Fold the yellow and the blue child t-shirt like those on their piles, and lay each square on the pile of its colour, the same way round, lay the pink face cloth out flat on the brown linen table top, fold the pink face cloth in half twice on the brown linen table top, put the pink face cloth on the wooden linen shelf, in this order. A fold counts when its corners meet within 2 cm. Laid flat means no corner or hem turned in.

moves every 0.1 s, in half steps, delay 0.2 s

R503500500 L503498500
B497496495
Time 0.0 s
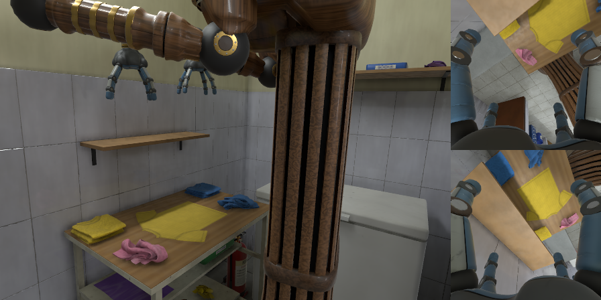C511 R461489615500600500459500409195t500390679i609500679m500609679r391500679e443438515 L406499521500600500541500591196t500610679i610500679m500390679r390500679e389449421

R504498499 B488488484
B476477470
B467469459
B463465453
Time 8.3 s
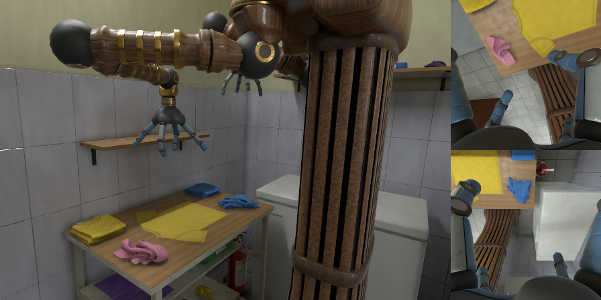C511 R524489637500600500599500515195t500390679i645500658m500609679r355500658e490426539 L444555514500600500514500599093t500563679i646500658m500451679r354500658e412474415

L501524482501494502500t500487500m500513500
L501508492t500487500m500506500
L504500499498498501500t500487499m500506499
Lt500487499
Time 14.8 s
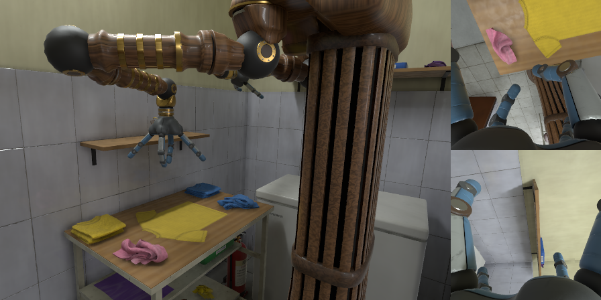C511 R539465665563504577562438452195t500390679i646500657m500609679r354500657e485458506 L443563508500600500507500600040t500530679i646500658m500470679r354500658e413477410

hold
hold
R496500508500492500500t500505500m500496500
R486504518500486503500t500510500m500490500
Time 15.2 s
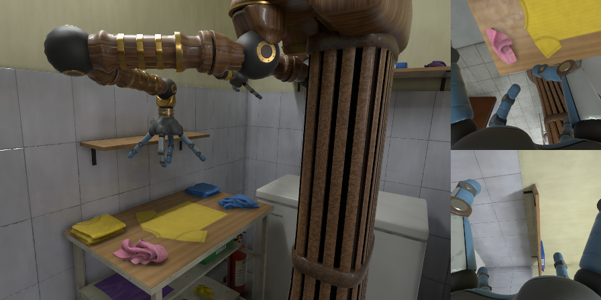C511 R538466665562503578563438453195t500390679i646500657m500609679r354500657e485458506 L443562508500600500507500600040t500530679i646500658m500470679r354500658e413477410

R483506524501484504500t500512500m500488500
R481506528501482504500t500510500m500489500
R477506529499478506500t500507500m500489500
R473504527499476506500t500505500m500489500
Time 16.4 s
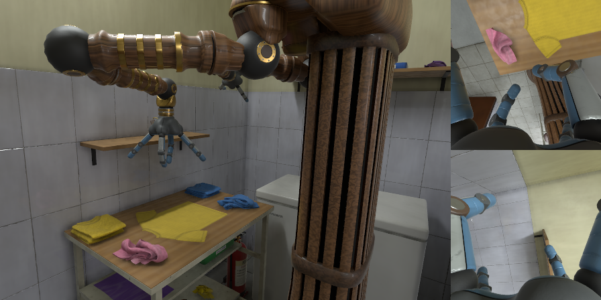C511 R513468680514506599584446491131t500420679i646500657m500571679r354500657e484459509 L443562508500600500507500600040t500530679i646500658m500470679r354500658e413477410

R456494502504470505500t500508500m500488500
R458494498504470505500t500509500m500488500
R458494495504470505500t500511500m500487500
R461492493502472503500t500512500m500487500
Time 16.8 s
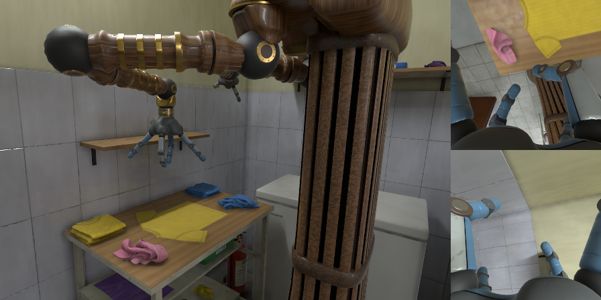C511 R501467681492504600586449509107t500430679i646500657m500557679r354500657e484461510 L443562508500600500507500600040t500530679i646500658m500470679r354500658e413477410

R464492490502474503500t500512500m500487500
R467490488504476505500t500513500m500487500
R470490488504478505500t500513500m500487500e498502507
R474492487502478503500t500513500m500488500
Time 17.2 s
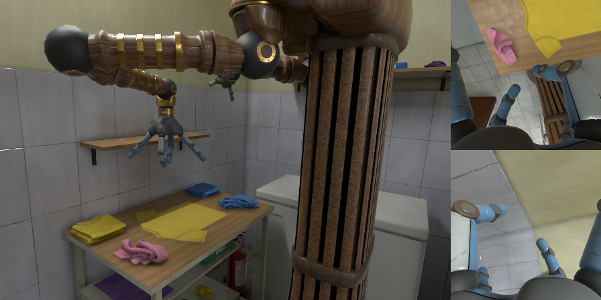C511 R491465678473501596584451524077t500445679i646500657m500542679r354500657e484463510 L443562508500600500507500600040t500530679i646500658m500470679r354500658e413477410

R479494486502482503500t500513499m500493499
R483494488502484503500t500513499m500495499
R491494495t500513500
Rt500504498i499500502m500490496r501500502
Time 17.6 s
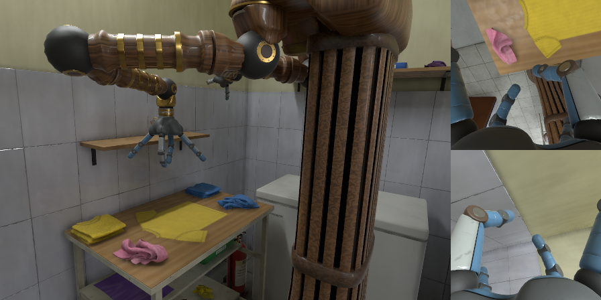C511 R485464675460498591581453535050t500462679i646500657m500531679r354500657e483463511 L443562508500600500507500600040t500530679i646500658m500470679r354500658e413477410

Rt500500501i501500500m500499500r499500500
R504500499t500501500
Rt500510497i497500503m500492496r503500503
Rt500503500i499500500m500503501r501500500e498534504
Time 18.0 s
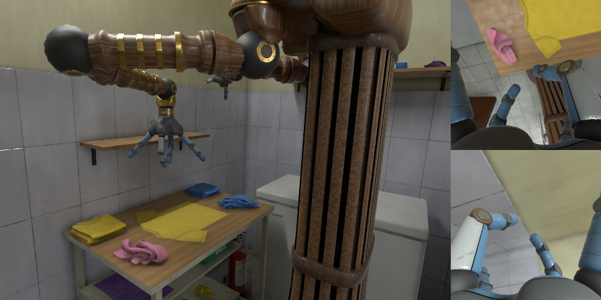C511 R484464675459498591581453536041t500467679i647500657m500527678r353500657e483463512 L443562508500600500507500600040t500530679i646500658m500470679r354500658e413477410

Rt500504498i499500500m500494497r501500500e495564507
Rt500497502i503500497m500507503r497500497e499574508
Re501576507
Ri505500496r495500496e503578510
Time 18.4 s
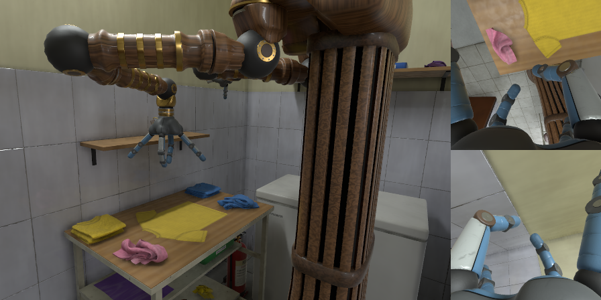C511 R484464675458498591581453536032t500472677i641500662m500524676r359500662e483473512 L443563508500600500507500600040t500530679i646500658m500470679r354500658e413477410

Ri505500496r495500496e506580513
Re508576517
Ri501500499r499500499e511576520
Ri501500499r499500499e512576518
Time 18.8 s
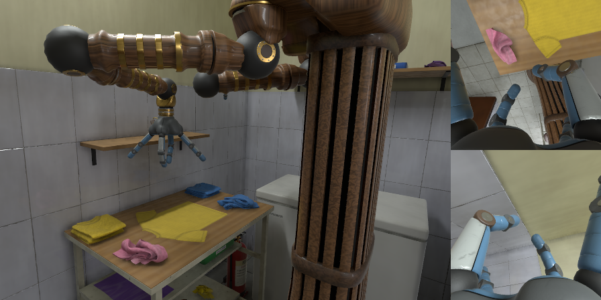C511 R484464675459498591581453536040t500470679i645500658m500530679r355500658e484489515 L443562508500600500507500600040t500530679i646500658m500470679r354500658e413476410

Re515574522
Re518574526
Re521574529
Re522572531
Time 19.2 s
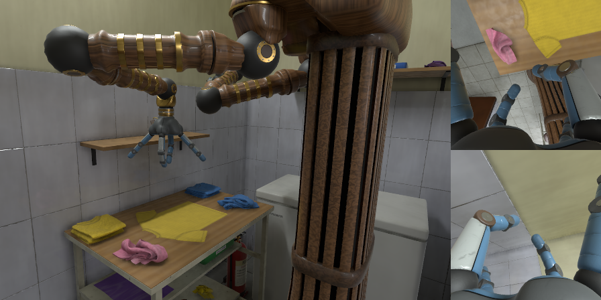C511 R484464675459498591581453536040t500470679i645500659m500530679r355500659e487505519 L443562508500600500507500600040t500530679i646500658m500470679r354500658e413477410

Re524568530
Re527566535
Re530566538
Re531564539
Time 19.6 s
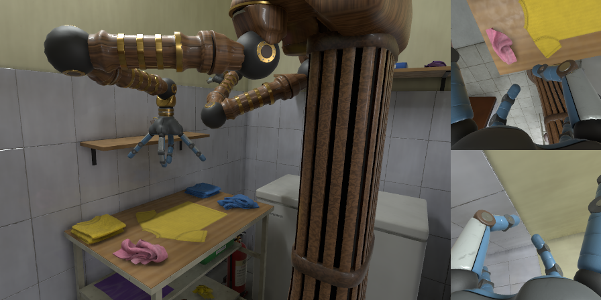C511 R484464675459498591581453536040t500470679i645500659m500530679r355500659e492519525 L443562508500600500507500600040t500530679i646500658m500470679r354500658e413476410

Re532560541
Re535556541
Re536554543
Re536552543
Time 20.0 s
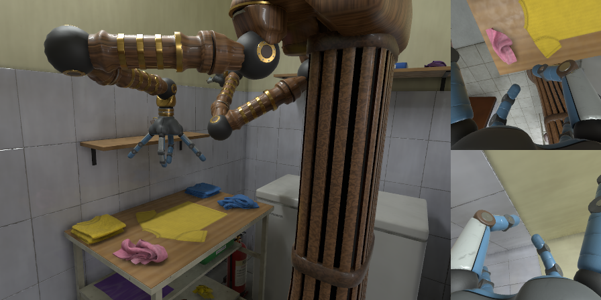C511 R484464675459498591581453536040t500470679i645500659m500530679r355500659e499532534 L443562508500600500507500600040t500530679i646500658m500470679r354500658e413477410

Re538548544
Re539544546
Re540540545
Re540538545
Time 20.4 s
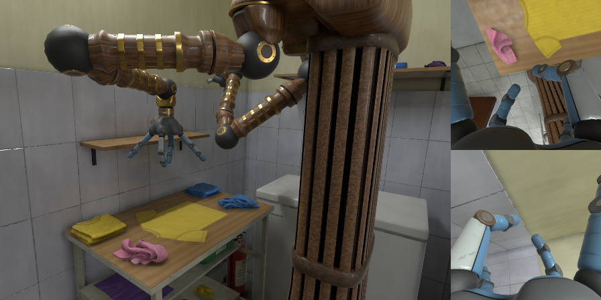C511 R484464675459498591581453536040t500470679i645500659m500530679r355500659e507543543 L443562508500600500507500600040t500530679i646500658m500470679r354500658e413477410

Re540534545
Re539532543
Re539528543
Re539526543
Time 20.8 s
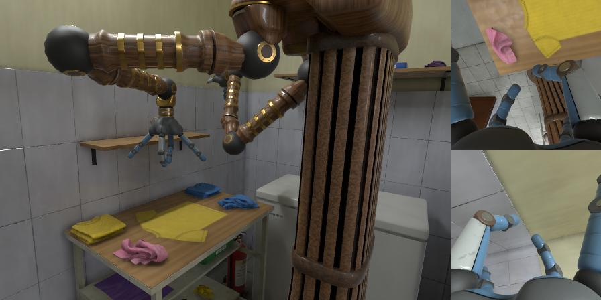C511 R484464675459498591581453535040t500470679i645500659m500530679r355500659e515550552 L443562508500600500507500600040t500530679i646500658m500470679r354500658e413477410

Re538522541
Re538520541
Re537518540
Re537516540
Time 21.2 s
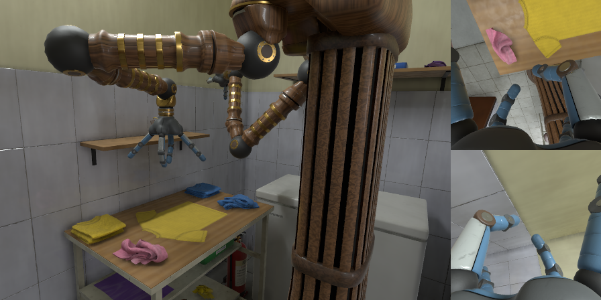C511 R484464675459498591581453535040t500470679i645500659m500530679r355500659e523555561 L443562508500600500507500600040t500530679i646500658m500470679r354500658e413477410

Re535514538
Re534512537
Re534510537
Re533508535
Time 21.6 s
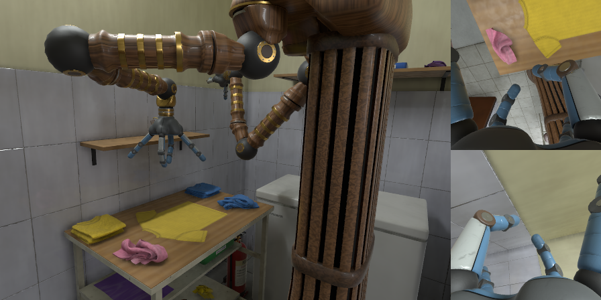C511 R484464675459498591581453535040t500470679i645500659m500530679r355500659e531559569 L443562508500600500507500600040t500530679i646500658m500470679r354500658e413477410

hold
hold
hold
R499504493505496496500
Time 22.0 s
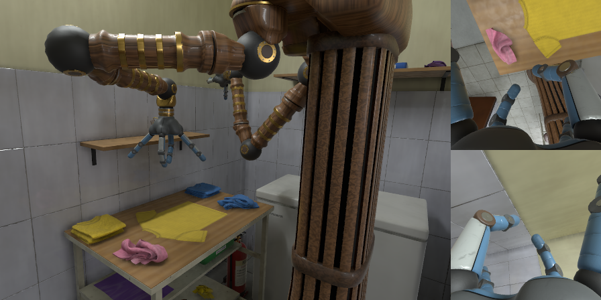C511 R484464675459498591581453536040t500470679i645500659m500530679r355500659e535560574 L443562508500600500507500600040t500530679i646500658m500470679r354500658e413477410

R496508485507492492500
R494512479508490491500
R493512478510488490500
R493514478511488489500
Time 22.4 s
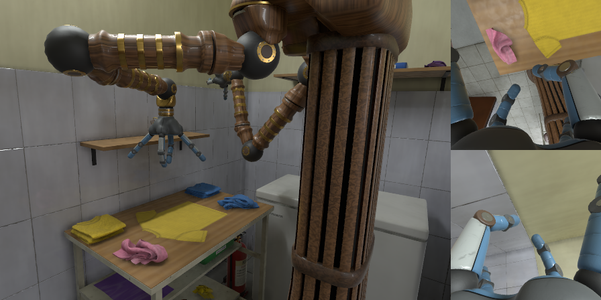C511 R483465672454496589576447537040t500470679i645500659m500530679r355500659e538562572 L443562508500600500507500600040t500530679i646500658m500470679r354500658e413477410

R491516476511488489500
R489516473513486487500
R488516472514484486500
R488518472513484484500
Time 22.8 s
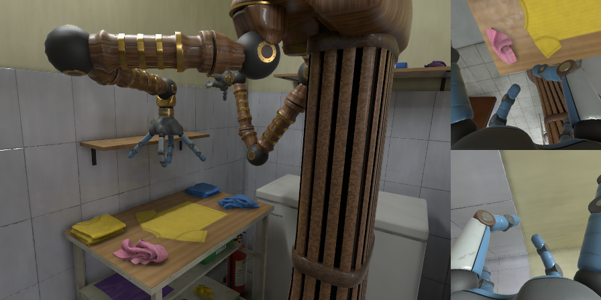C511 R479469666445493584567437539040t500470679i645500659m500530679r355500659e545567570 L443562508500600500507500600040t500530679i646500658m500470679r354500658e413477410

R486518470513484484500
R484518467513484484500
R484520467516482485500
R484522467518480484500
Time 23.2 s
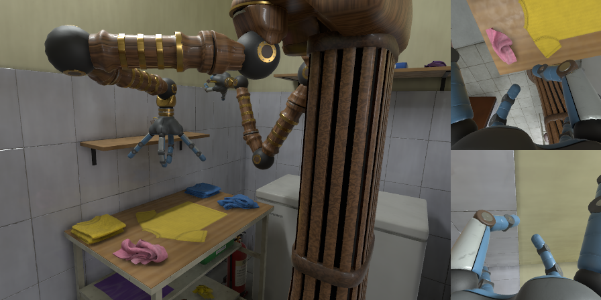C511 R475473659435492576554426539040t500470679i645500659m500530679r355500659e551570568 L443562508500600500507500600040t500530679i646500658m500470679r354500658e413477410

R485520466516482482500
R484520464516482482500
R481522464516480482500
R481522464516480482500
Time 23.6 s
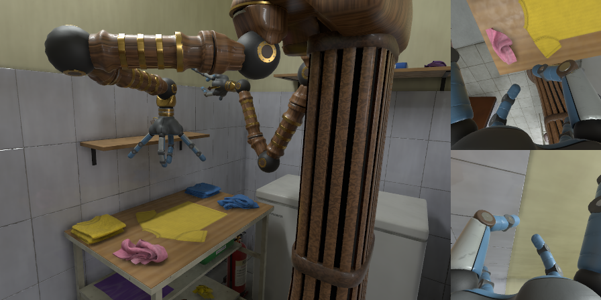C511 R470478651425492565538414534040t500470679i645500659m500530679r355500659e558573566 L443562508500600500507500600040t500530679i646500658m500470679r354500658e413477410

R481520464516480482500
R481522464516480482500
R481522464518480481500
R483522462517480479500
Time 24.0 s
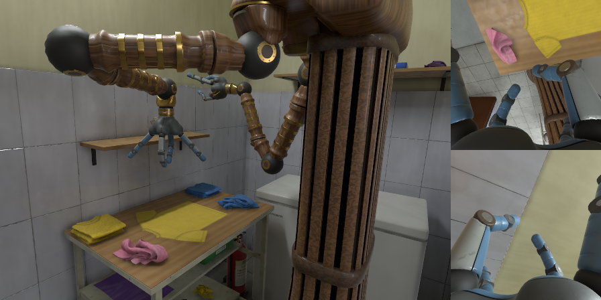C511 R465483642415496553521406527040t500470679i645500659m500530679r355500659e561575565 L443562508500600500507500600040t500530679i646500658m500470679r354500658e413477410

R482520461515480480500
R480520462516480482500
R479520463518480481500
R481520464518480481500
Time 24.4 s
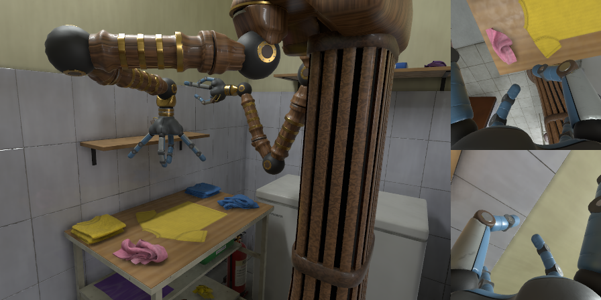C511 R460488633408503540504401516040t500470679i645500659m500530679r355500659e563575566 L443562508500600500507500600040t500530679i646500658m500470679r354500658e413477410

R481520464515480480500
R481520464515480480500
R483520465516480482500
R484518467515482483500
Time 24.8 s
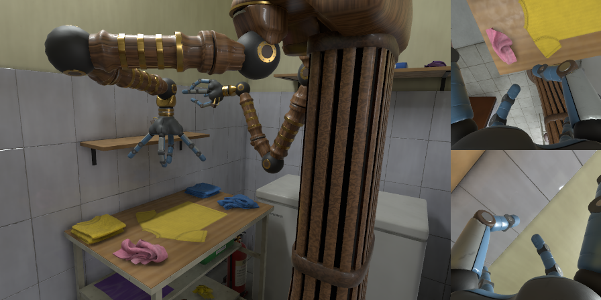C511 R455494625404512527488401502040t500470679i645500659m500530679r355500659e561574569 L443562508500600500507500600040t500530679i646500658m500470679r354500658e413477410

R484518467515484483500
R482516468515484483500
R482516468513482484500
R484514470513484484500
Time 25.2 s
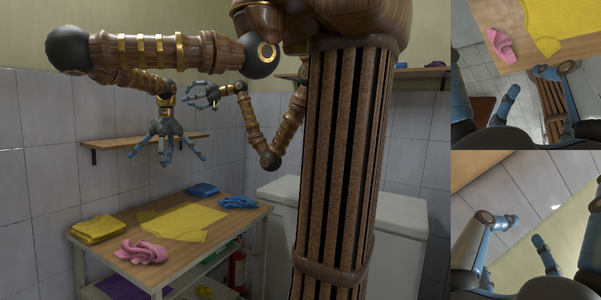C511 R450498617404522517476404487040t500470679i645500659m500530679r355500659e559572571 L443562508500600500507500600040t500530679i646500658m500470679r354500658e413477410

R486516470513486484500
R488514472512486486500
R487512474510486487500
R489512476510488487500
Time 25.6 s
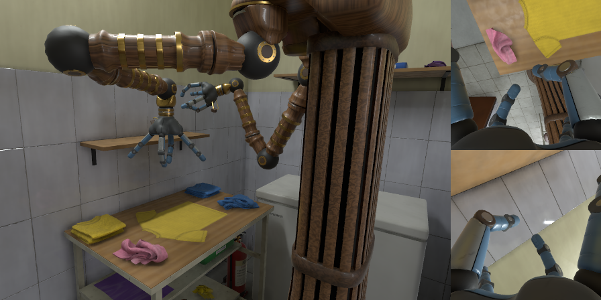C511 R446502610405531508467409475040t500470679i645500659m500530679r355500659e556570574 L443562508500600500507500600040t500530679i646500658m500470679r354500658e413477410

R491510479510488487500
R491508482510490490500
R492508483507492492500
R497504490503494495500
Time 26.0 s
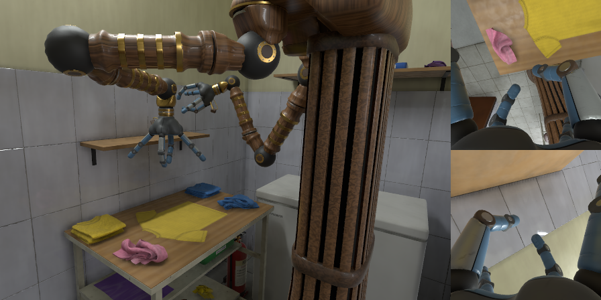C511 R443505605408539503462415464040t500470679i645500659m500530679r355500659e553568577 L443562508500600500507500600040t500530679i646500658m500470679r354500658e413477410

hold
hold
hold
hold
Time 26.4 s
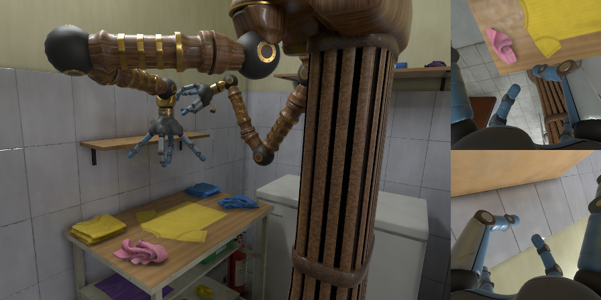C511 R442506604409542501461416462040t500470679i645500659m500530679r355500659e552567577 L443562508500600500507500600040t500530679i646500658m500470679r354500658e413477410

hold
R503498500
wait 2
R508504497503498498500
R511510494503494495500
R513512494505494493500
R513514494507492492500
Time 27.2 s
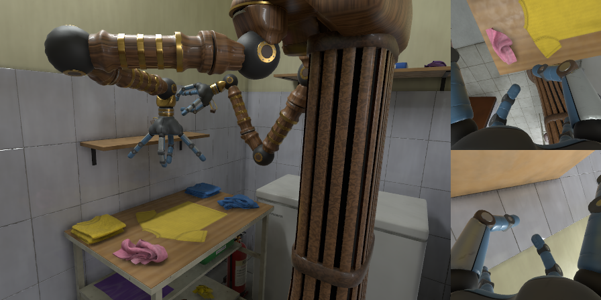C511 R443507603410543501460417460040t500470679i645500659m500530679r355500659e552567578 L443562508500600500507500600040t500530679i646500658m500470679r354500658e413477410

R515516493507492489500
R515516493507492489500
R517518492507490489500
R517520492508488488500
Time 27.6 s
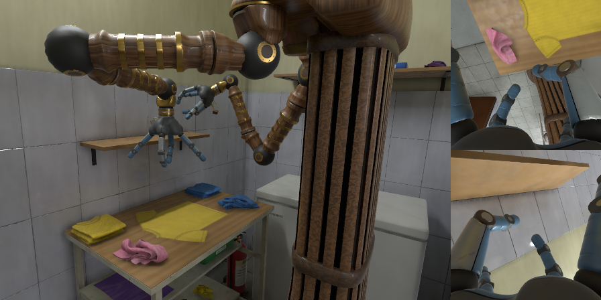C511 R445511601413549498457422454040t500470679i645500659m500530679r355500659e552567579 L443562508500600500507500600040t500530679i646500658m500470679r354500658e413477410

R518520491508488488500
R521522491510490487500
R523524490510490487500
R523524490509488485500
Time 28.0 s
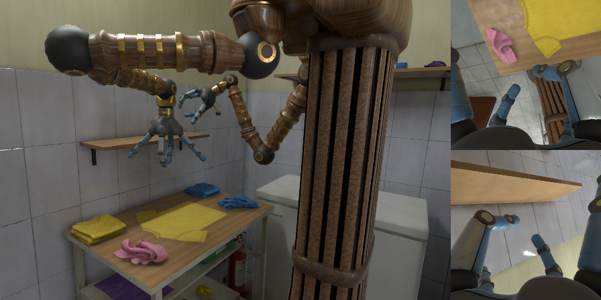C511 R449516599418556494455429445040t500470679i645500659m500530679r355500659e553566580 L443562508500600500507500600040t500530679i646500658m500470679r354500658e413477410

R524526491509486485500
R524526491510486484500
R524526489510488484500
R527526489512488486500
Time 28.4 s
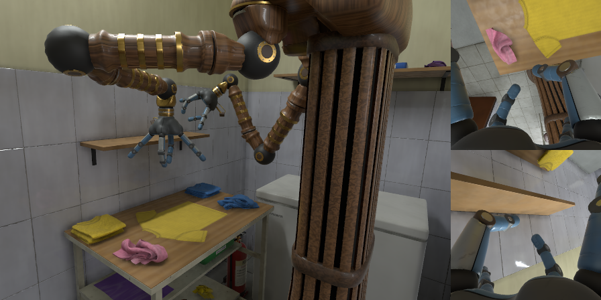C511 R453522597425565492454438436040t500470679i645500659m500530679r355500659e553566581 L443562508500600500507500600040t500530679i646500658m500470679r354500658e413477410

R527528489510486484500
R527528489510486484500e517492525
R527526489510488484500e534486550
R528526490509490483500e541480562
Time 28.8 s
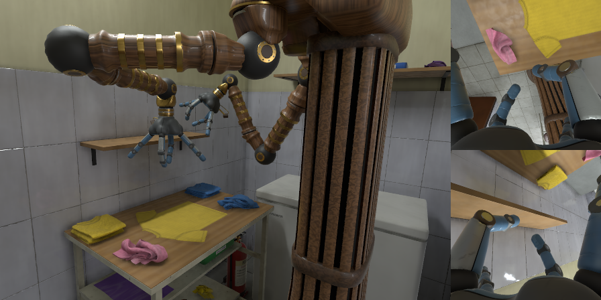C511 R459529595433574491454450427040t500470679i645500659m500530679r355500659e556566583 L443562508500600500507500600040t500530679i646500658m500470679r354500658e413477410

R529528492505494481500e543470573
R532528492503498478500e543462581
R533528494501500476500e540456580
R535528495501500476500e536454574
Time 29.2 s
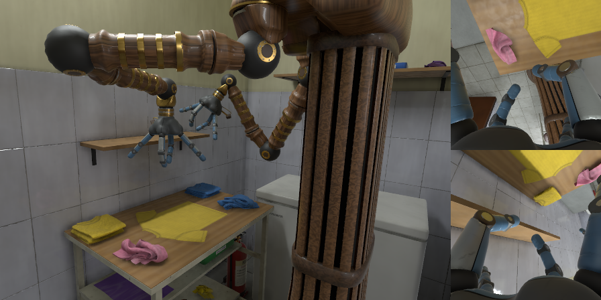C511 R465536592445583492452461421040t500470679i645500659m500530679r355500659e566561598 L443562508500600500507500600040t500530679i646500658m500470679r354500658e413477410

R536528497503498478500e533454568
R536528497501498479500e530454560
R537528499501500479500e526454556
R538526500501500479500e524454550
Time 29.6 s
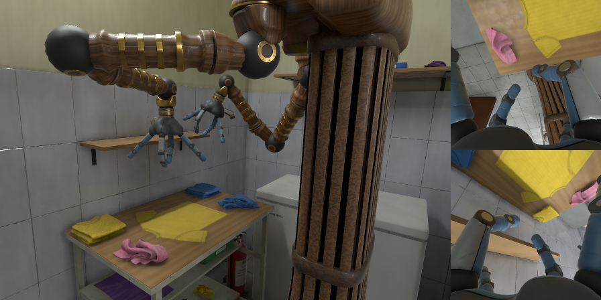C511 R472543592459591495447472420040t500470679i645500659m500530679r355500659e574551612 L443562508500600500507500600040t500530679i646500658m500470679r354500658e413477410

R538524500501500479500e519454544
R538524500501500479500e515458539
R537526501502498480500e516462536
R534524501501498482500e515460534
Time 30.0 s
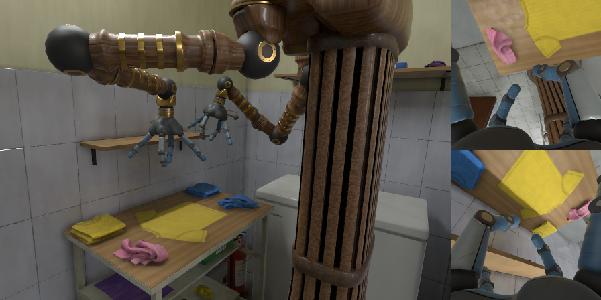C511 R481549592474597497443482420040t500470679i645500659m500530679r355500659e579542621 L443562508500600500507500600040t500530679i646500658m500470679r354500658e413477410

R534520501502500483500e513456533
R532520502502500483500e513454533
R532520502500500484500e512454531
R530518502502500486500e512454531
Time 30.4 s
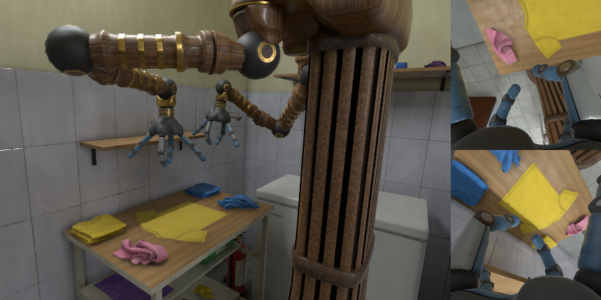C511 R489555592487599499441491420040t500470679i645500659m500530679r355500659e583533628 L443562508500600500507500600040t500530679i646500658m500470679r354500658e413477410

R527516502501500489500e510452528
R524514501501500489500e508452527
R516508500e502468516
hold
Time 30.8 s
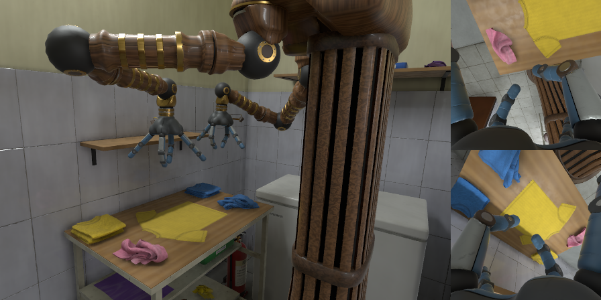C511 R495560593497600500440499420040t500470679i645500659m500530679r355500659e586523635 L443562508500600500507500600040t500530679i646500658m500470679r354500658e413477410

hold
hold
hold
hold
hold
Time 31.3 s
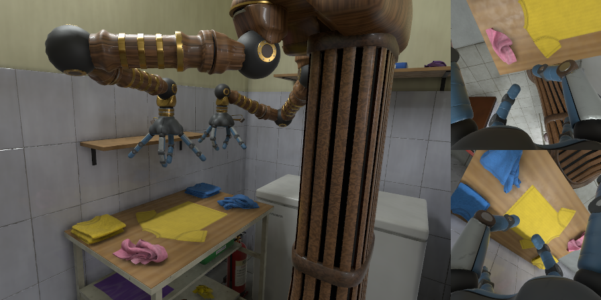C511 R496560593499600500441500420040t500470679i645500659m500530679r355500659e586522635 L443562508500600500507500600040t500530679i646500658m500470679r354500658e413477410

R502498496
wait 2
R502500499
hold
R502500499 L502500499
R502506499e496508501 L502508499e500514500
R502518499e496518501 L502518499e500526500
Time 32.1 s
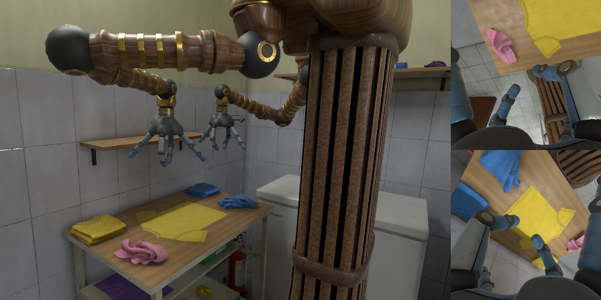C511 R496560593499600500441500420040t500470679i645500659m500530679r355500659e586522635 L443563508500600500507500600040t500530679i646500658m500470679r354500658e413477410

R502528499e496528501 L502528499e500532503
R502536499e496536501 L502536499e500538503
R503544500e497544500 L502544499e500546503
R503552500e499548498 L503550498e500550503
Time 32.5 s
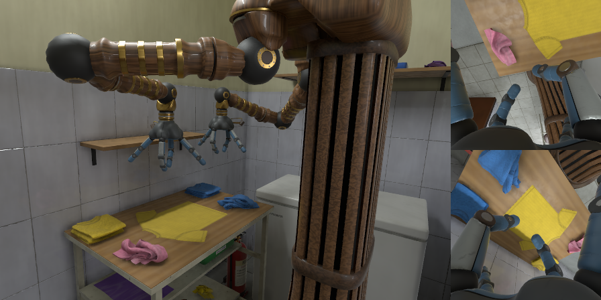C511 R496567593499600500441500420040t500470679i645500659m500530679r355500659e586528635 L443569508500600500507500600040t500530679i646500658m500470679r354500658e413483410

R503552498e499550496 L503552498e500550503
R503544498500500500500e498544497 L503546500e500546503
R502536499e496536501 L502536499e500540503
R502536499e496538501 L503536498e500540503
